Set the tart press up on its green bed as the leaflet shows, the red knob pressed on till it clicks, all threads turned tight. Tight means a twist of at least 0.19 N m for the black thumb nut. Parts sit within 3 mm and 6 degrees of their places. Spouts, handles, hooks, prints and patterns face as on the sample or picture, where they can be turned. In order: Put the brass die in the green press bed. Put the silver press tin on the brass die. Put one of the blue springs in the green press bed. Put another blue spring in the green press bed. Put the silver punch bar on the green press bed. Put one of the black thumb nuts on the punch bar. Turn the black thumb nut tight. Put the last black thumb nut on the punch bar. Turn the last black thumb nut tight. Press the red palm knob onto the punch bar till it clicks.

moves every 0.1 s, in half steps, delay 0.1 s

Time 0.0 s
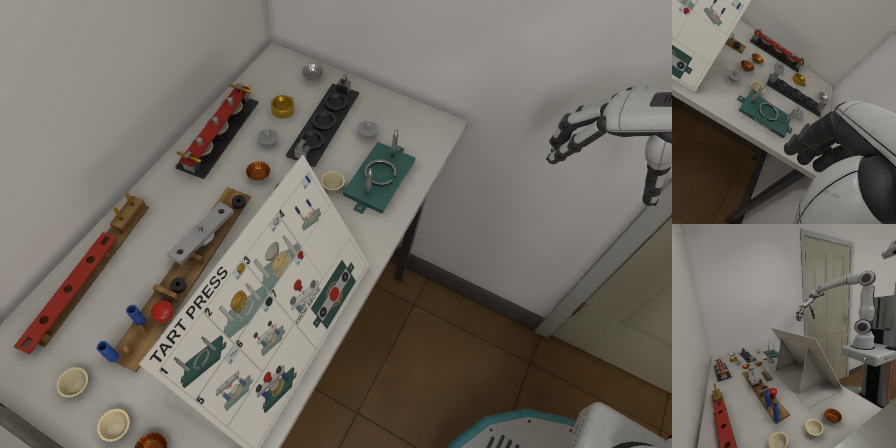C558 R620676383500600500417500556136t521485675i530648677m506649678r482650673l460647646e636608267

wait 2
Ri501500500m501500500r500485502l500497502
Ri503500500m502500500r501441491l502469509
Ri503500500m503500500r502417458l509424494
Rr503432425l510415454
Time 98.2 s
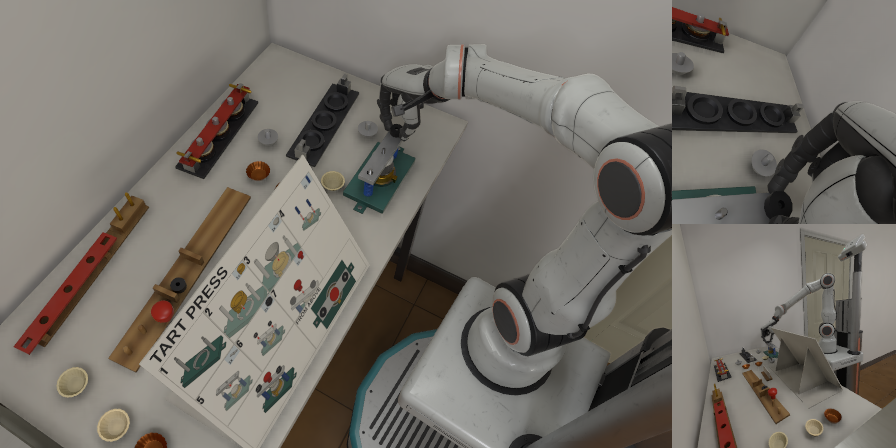C558 R543717445500600500460500591005t516548675i536585678m509564589r486561580l469559572e590608328

R496498495499536498500i491462481
R498498497500534497500t523534485i494462481
R506498501500528497500i502465485
Ri504467486
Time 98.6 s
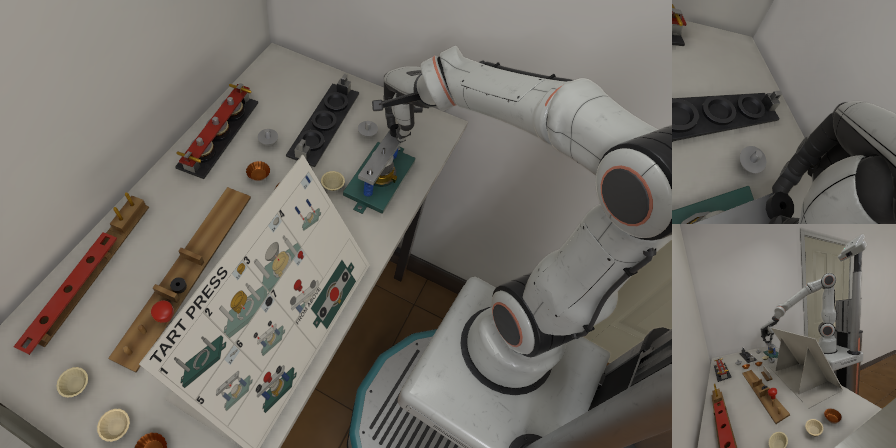C558 R541717445499600500482499598007t513547675i524587678m509564589r486561580l469559572e590608327

hold
Ri499464484
Rt518534487i495463482
Rt511517495i497482493
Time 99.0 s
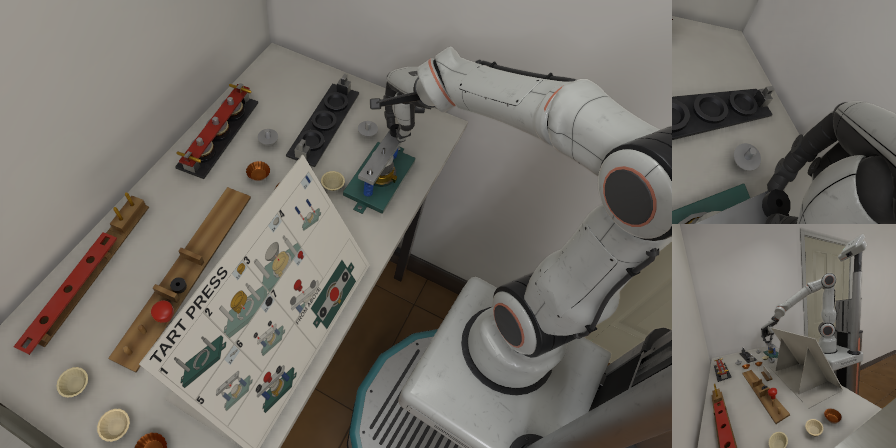C558 R542717445499600501485499599007t515547675i527587678m509564589r486561580l469559572e590608327

Rt504501500i507498500
Rt504500500i506501500
Rt503499500i503501500
Rt503498500i502502500
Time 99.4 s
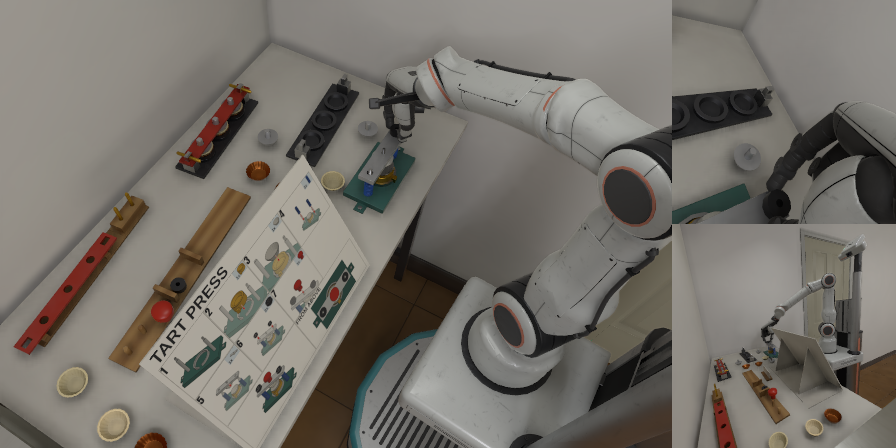C558 R542717445500600500486500599009t515546675i533588678m509564589r486561580l469559572e590608328

R502498499500502500500t503496500i500503500m500499502r500499501l500499501
Rt504488501i495510500m500499508r500497504l501498505
Rt504490501i493510500m500499508r500498505l500498504
Ri492506500m499500509r500498509l501498507
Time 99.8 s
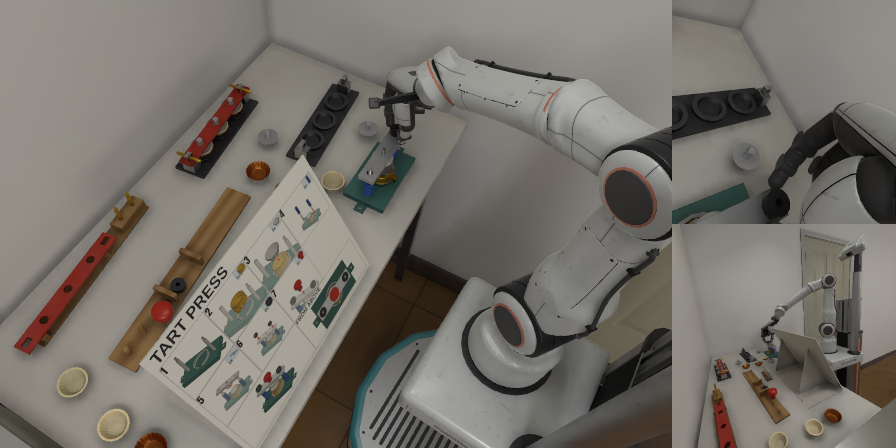C558 R543716445500600500487500599020t519538676i531596678m509563594r486559583l469558575e590608327

Ri495501500m499499508
Ri495499500m500499507r500500505l501500504
Rr500500503l501500502
Rr500500503l500500502
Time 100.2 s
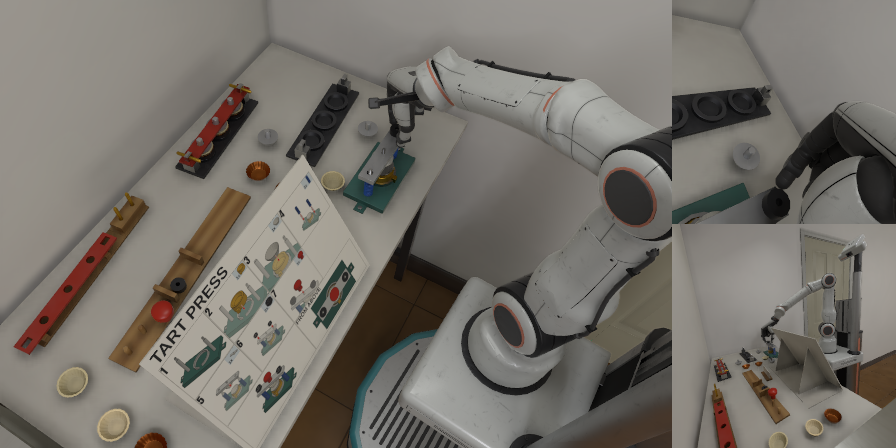C558 R543716445500600500487500599025t521534676i523599678m509562604r486558591l469556581e590608327

Rl500500502
Rr500499502l500500502
R500494500
R500480500l501499501e500482500
R500462500e500464500
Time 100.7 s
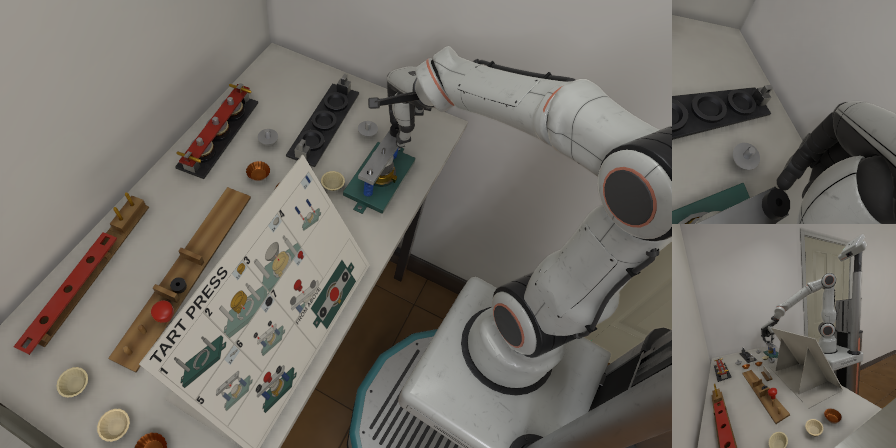C558 R543716445500600500487500599025t521534676i522599678m509561605r486557594l469556584e590608327

R500450500e502456499
R502452499e500458497
R500456500e500458500
R500468500e498458504
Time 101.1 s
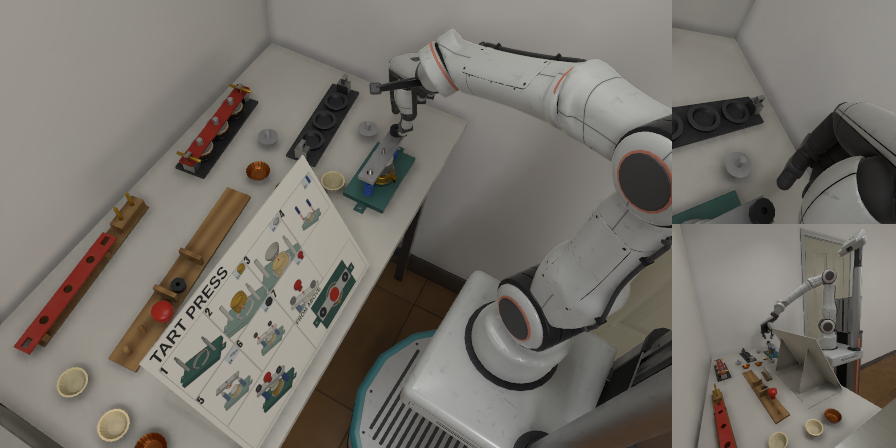C558 R543707445500600500486500599025t521534676i522599678m509561605r486557594l470555585e591600327

R500484500e498474504
R502498499
hold
hold
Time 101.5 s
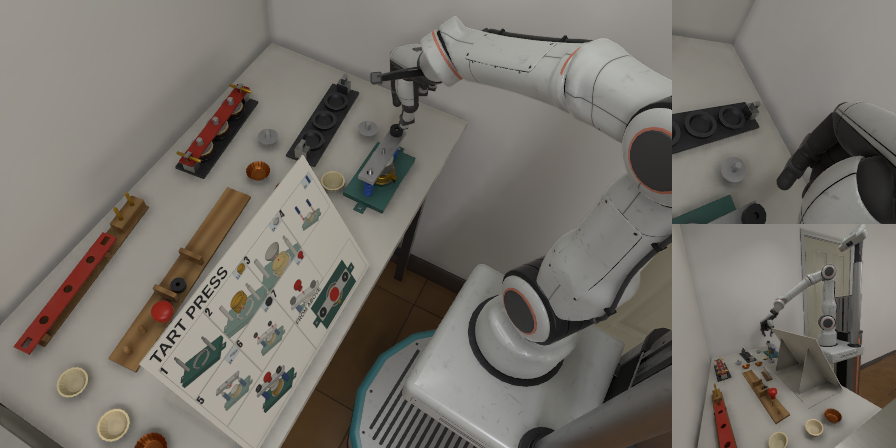C558 R543703445500600500487500599025t521534676i522599678m509561605r486557594l470555585e590594328

hold
R499488498
R496480498500502500500
R481482494500510500500
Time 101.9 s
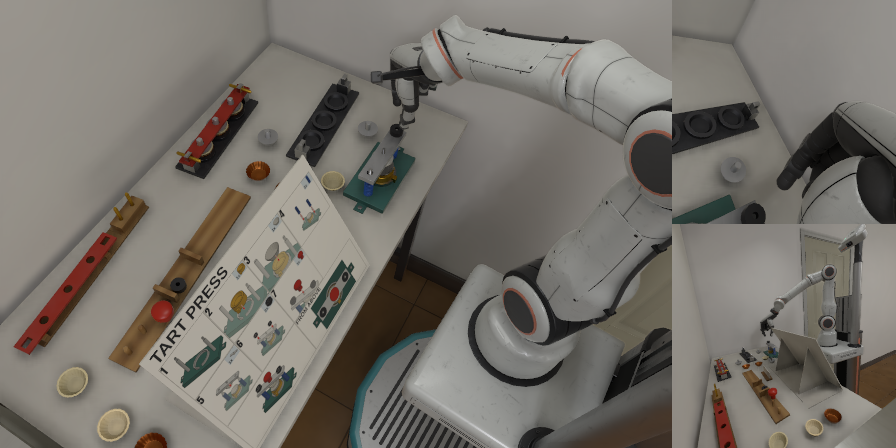C558 R542701445500600500487500599025t521534676i522599678m509561605r486557594l470555585e591594327

R466492491499518498500
R446498485499526496500
R431502482499532496500
R426506478501536494500
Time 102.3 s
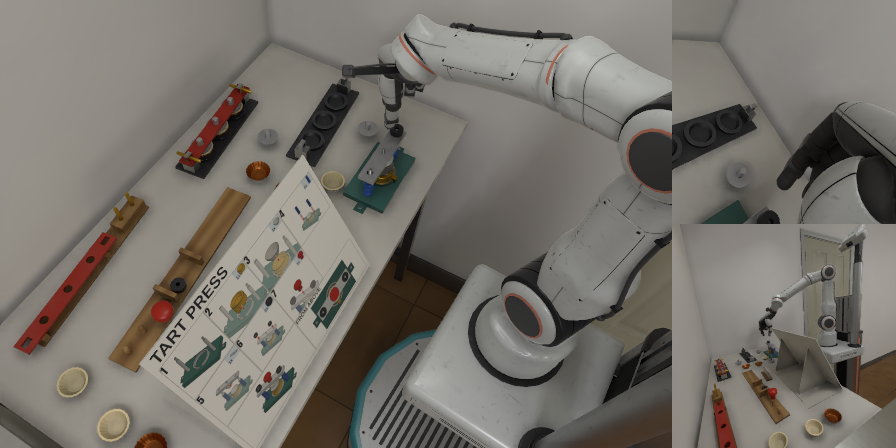C558 R534700442501600500502500600025t521534676i522599678m509561605r486557594l470555585e590594329

R426508478499538496500
R428510477499538496500
R428512474496536495500
R428514471495536496500
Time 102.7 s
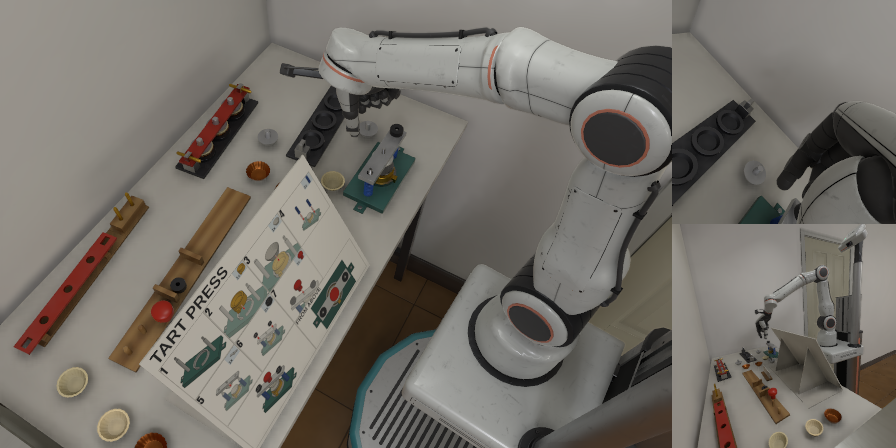C558 R518702438504600499531499595025t521534676i522599678m509561605r486557594l470555585e581595339

R433514471495536496500
R434514469496536498500
R433514468496538498500
R437514467495538496500
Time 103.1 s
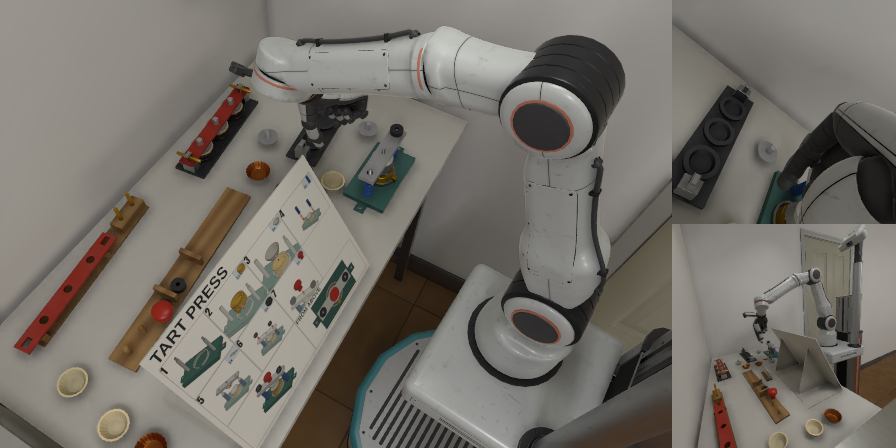C558 R503704431506600496556500583025t521534676i522599678m509562605r486557594l470555585e565600347

R437516467493536498500
R438516464494536499500
R439516463494538499500
R441516462494538499500
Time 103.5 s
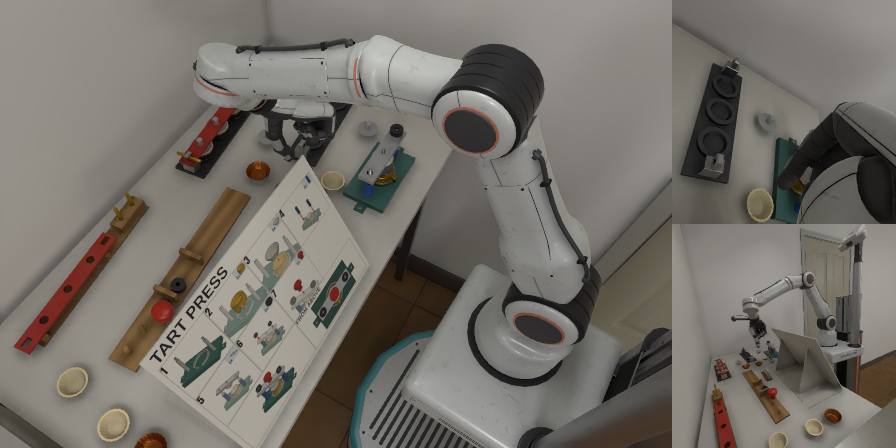C558 R489708423506599492577500564025t521534676i522599678m509562605r486557594l470555585e549608354

R444516462493536500500
R444516459493536500500
R446516458493536500500
R447516457493536500500
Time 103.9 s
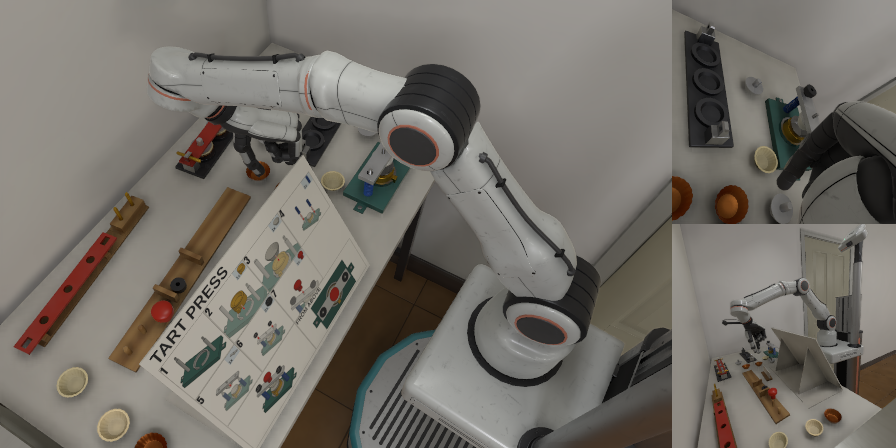C558 R476711414505599488592501540025t521534676i522599678m509562605r486557594l470555585e535619358

R448516454493538500500
R449518456494538502500
R449518453492538503500
R454516452492536503500
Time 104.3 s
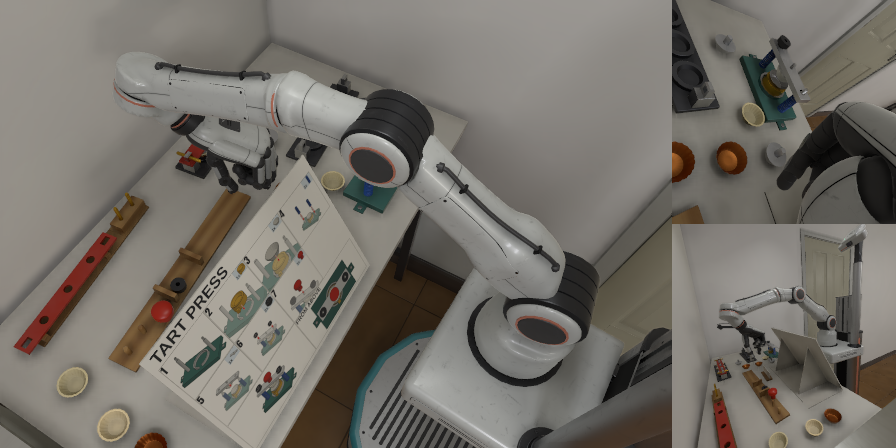C558 R464715404501599484599501512025t521534676i522599678m509562605r486557594l470555585e524631361

R453516451492536503500
R454516449492538503500
R456516448494538505500
R455516447494536505500
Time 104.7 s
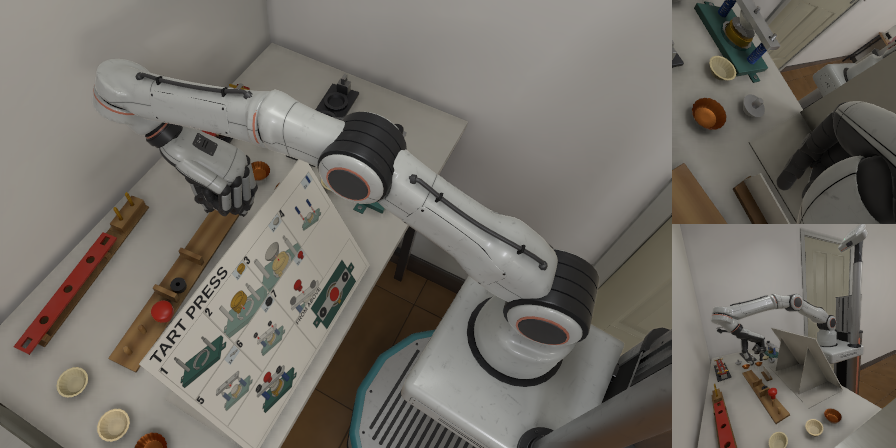C558 R453719393496598481599501483025t521534676i522599678m509562605r486557594l470555585e517643363

R456516445494536505500
R458516444494538505500
R459516443495538506500
R460516440495538506500
